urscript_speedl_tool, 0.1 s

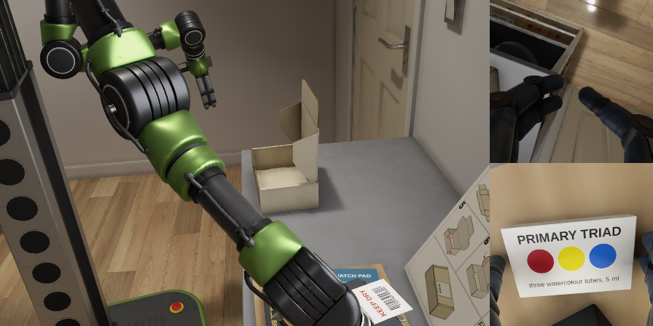R 101 621 384, -2 100 -8, -99 -1 14, 126, tips 0 -75 145, 12 74 146, -12 74 146. L -154 492 1327, 16 98 -13, -23 17 96, 14, tips 0 16 146, 12 -15 147, -12 -16 147. Base. Camera 1423, -4 47 88, 100 9 0

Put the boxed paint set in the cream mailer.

speedl(in_tool([0.000, 0.000, 0.000, 0.00, 0.00, 0.00]), a=5) # right
rq_move(13) # right
set_thumb([0.000, 0.083, -0.005]) # right
set_index([0.000, -0.089, -0.001]) # right
set_middle([0.000, -0.088, 0.003]) # right
speedl(in_tool([0.000, 0.000, 0.000, 0.00, 0.00, 0.00]), a=5) # left
rq_move(227) # left
set_thumb([0.000, 0.000, 0.000]) # left
set_index([0.000, 0.000, 0.000]) # left
set_middle([0.000, 0.000, 0.000]) # left
set_base([0.000, 0.000, 0.00])
